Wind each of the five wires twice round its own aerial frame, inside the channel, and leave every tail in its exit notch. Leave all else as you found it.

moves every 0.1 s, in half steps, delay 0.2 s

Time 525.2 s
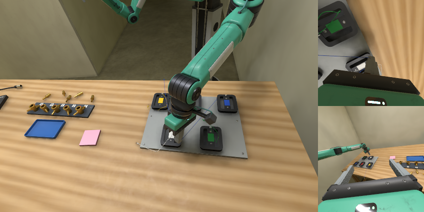C547 R408544493534515407406514468110e431603591 L500629319487597480433477429000e563554400

L574496448489472505500
L574496456492474506500
L562498463493480504500
L546500472493486504500
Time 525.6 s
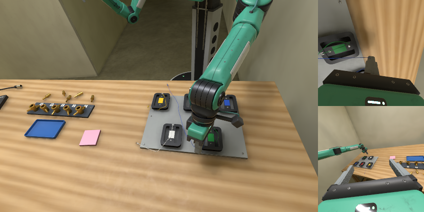C547 R408544493534515407406514468110e431603591 L516630308490595472450471418000e570554399

L527504479492490503500
L517510482491494504500
L509514484491498504500
L506516484489500502500
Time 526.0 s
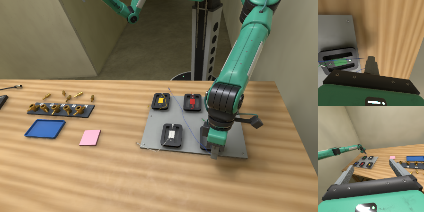C547 R408544493534515407406514468110e431603591 L527631304492594468462468413000e575555399

L506516484489498502500
L512516485491496504500
L533512481493490504500
L555508478496482505500
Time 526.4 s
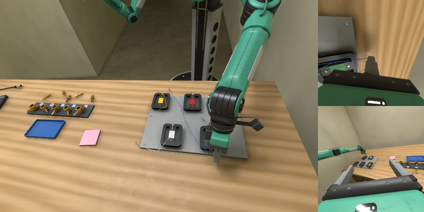C547 R408544493534515407406514468110e431603591 L529635302492593463465463414000e576557400

L566504480496476505500
L571504484498474504500
L572506488502474503500
L572506493506474501500
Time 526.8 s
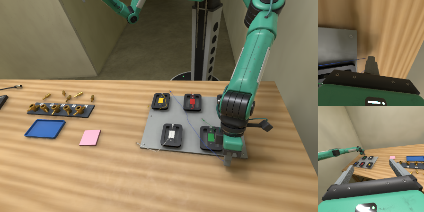C547 R408544493534515407406514468110e431603591 L539638300495592461477461411000e581558400

L571504498506474501500
L572502503507474500500
L564502505507478500500
L552502506504482499500
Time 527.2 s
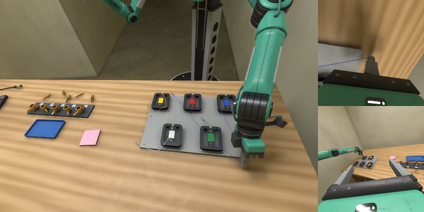C547 R407544493534515407406514468110e431603591 L553640300501594465496465406000e587558400

L533500502502490499500
L515498497
hold
hold
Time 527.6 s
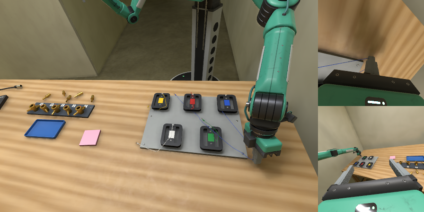C547 R408544493534515407406514468110e431603591 L562641302505595470509470405000e591557400

L547502509506482498500
L586506524512466497500
L599504537513460498500
L597502548512458499500
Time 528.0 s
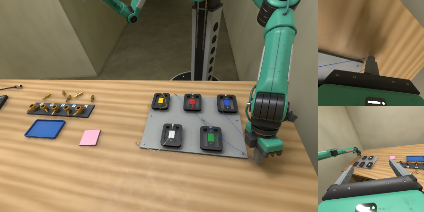C547 R407544492534515407406514468110e431603591 L566641303507596473514472405000e592557400

L594500558507456500500
L588500566504458499500
L580498576504458499500
L573498584506456498500
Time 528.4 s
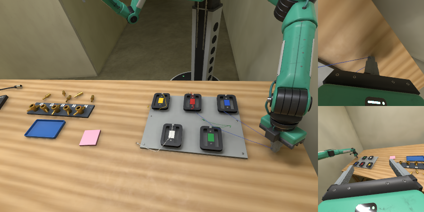C547 R408544492534516407406514468110e431603591 L584642314514598485543480412000e609554403

L564500589507456496500
L555500593508456494500
L544498598508454494500
L535498599508452494500
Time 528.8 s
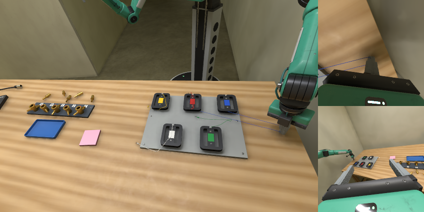C547 R408544492534516407406514468110e431603591 L598642331518598493569482429000e628547409

L525498599507450493500
L515498598504448492500
L502498597500448493500
L492498597494448492500
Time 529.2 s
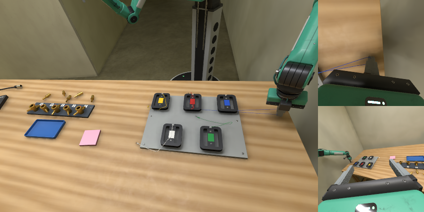C547 R408544492534516407406514468110e431603591 L604642352522597506589483457000e638540414

L481496594492448491500
L470496592493450493500
L460496584491450494500
L452498580491448494500
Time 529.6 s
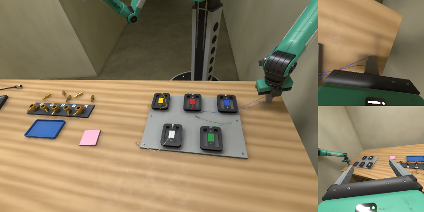C547 R408544492534516407406514468110e431603591 L601642372523597511597477495000e644534417

L445498573491448494500
L436498567491448494500
L430498557492450496500
L427498549496450501500
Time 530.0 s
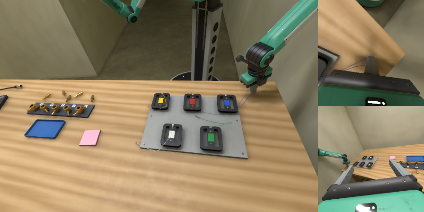C547 R408544492534516407406514468110e431603591 L590642388522597512591475534000e644534417

L431498537499450506500
L438500529499450510500e483512489
L444500521502450513500
L448500516504450514500
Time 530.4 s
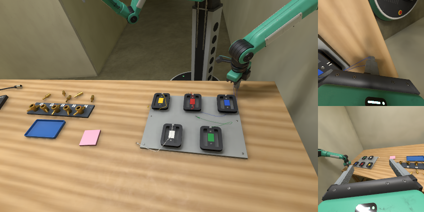C547 R408544492534516407406514468110e431603591 L574642397516598515571478567000e640540415

L451502509503450512500
L449502503502448511500
L450504497499448510500
L454506492495452511500
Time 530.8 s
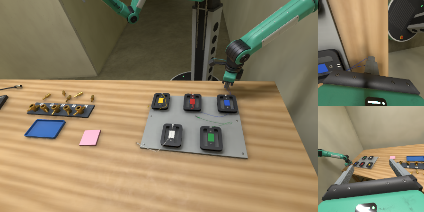C547 R408544492534516407406514468110e431603591 L563642398501598518542483589000e638541414

L463506491495460511500
L471504493497468509500
L480502499499482506500
hold
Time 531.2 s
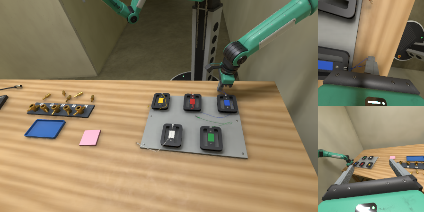C547 R408544492534516407406514468110e431603591 L554644395488598513509488599000e637543413

hold
hold
L498498508497500499500
L499496510497500499514
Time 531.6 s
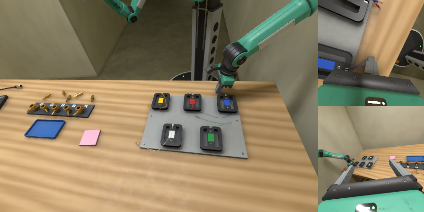C547 R408544492534516407406514468110e431603591 L552644394485598511501489599000e637544413

hold
L497498507500502500500
hold
L498498504
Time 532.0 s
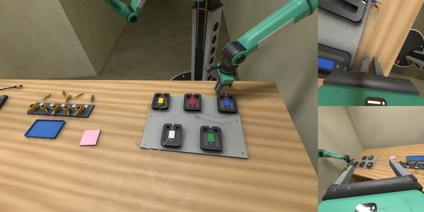C547 R408544492534516407406514468110e431603591 L552644395485598510501490600014e637543413

L483498511500502500500
L469498518497502499500
L457498526497504499500
L448498534498506501500
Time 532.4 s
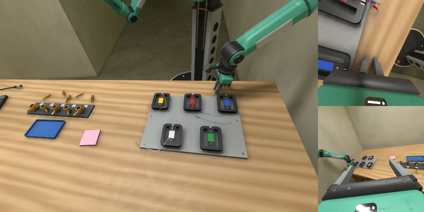C547 R408544492534516407406514468110e431603591 L551644395486599509501491600015e636544413

R496500508 L440496540499508503500
R492500510 L428496548
R491502511 L421498555503512505500e456534484
R491502511 L414498562506514508500e453532483
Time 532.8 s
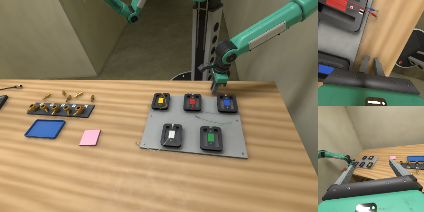C547 R409543491534516407406514468110e431603591 L547644395489599505501495600019e633547412

L418498554504512507500
L456498520499506503500
R516494492 L474500512499504503500
R514494493 L476500511498504501500e477526498
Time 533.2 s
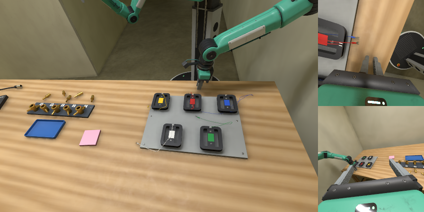C547 R405544494533515407406514469110e431603592 L529644405488599506508495600014e623553408

R506498498 L467498512498506501500e474542505
L458498516500506500500e470548506
L456498517499504498500e467546505
R497500507 L455496518497504499500
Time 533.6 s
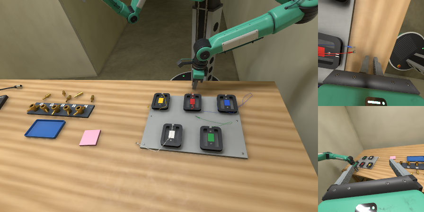C547 R408543492534516407406514468110e431603591 L524644406487599506511495599014e619559408

L459498518497504499500
L461498517500504500500e462534504
L460498515500504500500e463536506
L460498515497504499500e461530502
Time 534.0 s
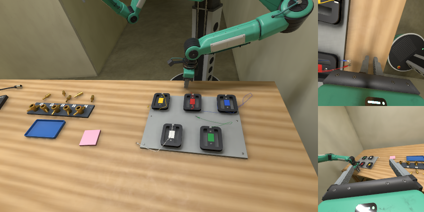C547 R408544492534516407406514468110e431603591 L514644410488599506514496599014e612567409

L460496515497504499500e458524502
L460498515498504501500e459522503
L461498517500506500500
L462498516
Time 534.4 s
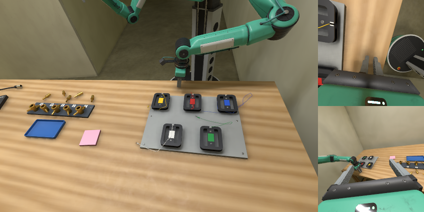C547 R408544492534516407406514468110e431603591 L505644413489599505517497598014e604574410

L461498514498504501500
L461498517498504501500
L461498517498504501500
L461498517498504501500
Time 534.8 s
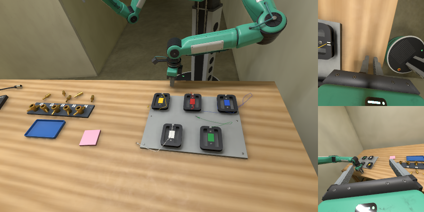C547 R408544492534516407406514468110e431603591 L496644416489599506521497598014e595577410

L461496517500504500500
L462498516500504500500
L461498517498504501500
L461498517498504501500
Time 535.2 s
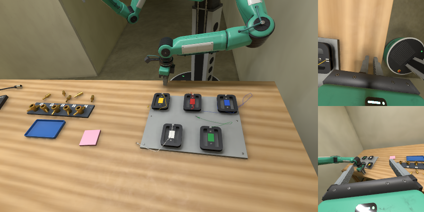C547 R408544492534516407406514468110e431603591 L487644419489599506524497597014e586580411

L461496517500504500500
L462498518500504500500
L462498518498504501500
L463498517498504501500
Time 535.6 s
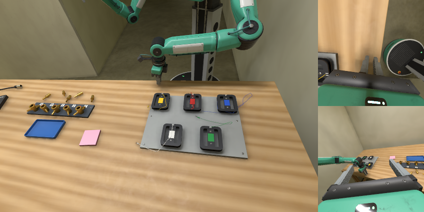C547 R408544492534516407406514468110e431603591 L477644423489599506527497596014e577582412

L462496516498506501500
L462498516
L470498516500502500500
L481498511500502500500
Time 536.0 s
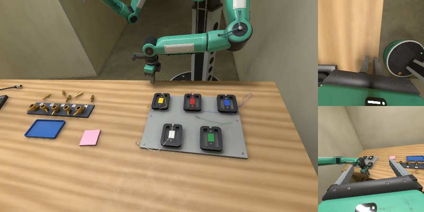C547 R407544492534516407406514468110e431603591 L469644426489599505530498595014e568584414

L492498506
L498498501
hold
hold
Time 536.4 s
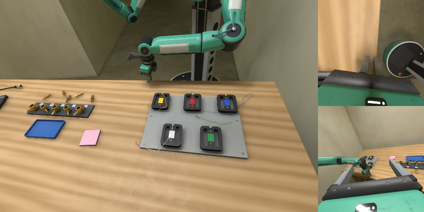C547 R407544493534515407406514468110e431603591 L465644428489599505531498595014e563584415

L509480499496544501500
L519460497491588501503
L535450491491600501500
L547450488493600500500
L560450482494602502500e539444462
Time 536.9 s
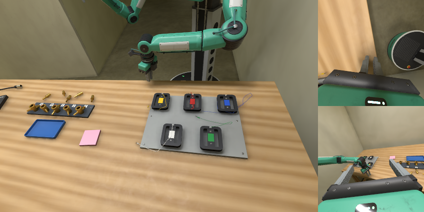C547 R407544493534515407406514468110e431603591 L466640428490599505561501580017e563580412

L570452479494604502500
L583460476496602501500
L590470473496602501503
L598482471498602501500
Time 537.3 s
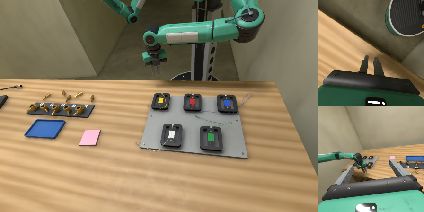C547 R407544492534515407406514468110e431603591 L478629424494600506599505514017e573568404

L603492470499602503500
L607498469499602503500
L611500469501604502503
L613500468501602502500
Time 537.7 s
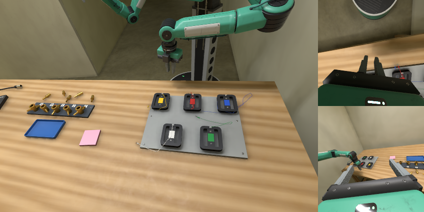C547 R408544492534515407406514468110e431603591 L499625418498600507580506440020e592559401

L610498467502600503500
L612498466504602502500
L609500468504602502500
L607500469505602504500
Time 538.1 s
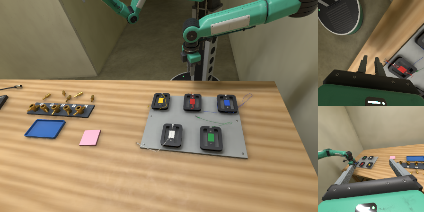C547 R408544492534516407406514468110e431603591 L524625410502600508515507401023e614550403

L601500471507604503504
L595498473507604503500
L586498474509602503500
L577500478509602503500
